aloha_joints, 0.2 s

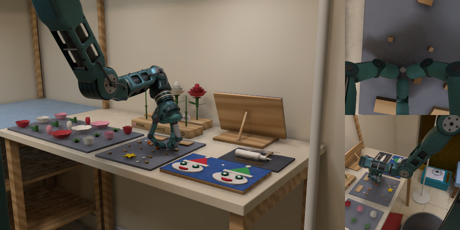R joints -20 23 72 -39 -106 -78, 485 74 18, 0 0 -100, 0 100 0, 13, tips 0 -15 136, 13 7 136, -13 7 136. Torso joints 726. Base. Camera -219 -875 387, 59 78 -21, 79 -61 -2
[-0.345, 0.402, 1.256, -0.687, -1.857, -1.362, 0.09, 0.000, -0.015, 0.136, 0.013, 0.007, 0.136, -0.013, 0.007, 0.136, 0.726, 0.000, 0.000, 0.000]

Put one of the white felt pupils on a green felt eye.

[-0.346, 0.402, 1.219, -0.680, -1.827, -1.336, 0.09, 0.000, -0.015, 0.136, 0.014, 0.007, 0.136, -0.013, 0.007, 0.137, 0.726, 0.000, 0.000, 0.000]
